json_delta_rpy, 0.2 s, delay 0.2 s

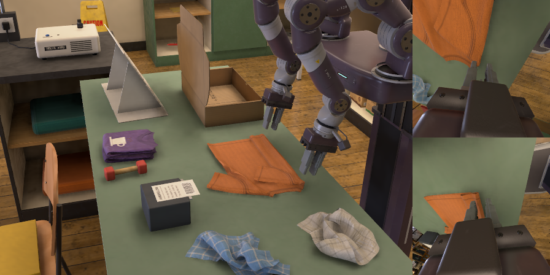R 274 -148 51, 27 6 -96, -96 1 -27, 22. L 276 152 51, 27 -4 -96, -96 0 -27, 22. Base. Camera 894 1276 815, -23 -85 -47, -96 27 -1

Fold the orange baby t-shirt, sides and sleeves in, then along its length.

{"right": {"position": {"x": 7.1, "y": 0.4, "z": 14.6}, "rotation": {"roll": -0.5, "pitch": 1.6, "yaw": 0.0}, "grip": 0.29}, "left": {"position": {"x": 7.7, "y": -0.7, "z": 14.6}, "rotation": {"roll": 0.3, "pitch": 1.8, "yaw": 0.0}, "grip": 0.29}}
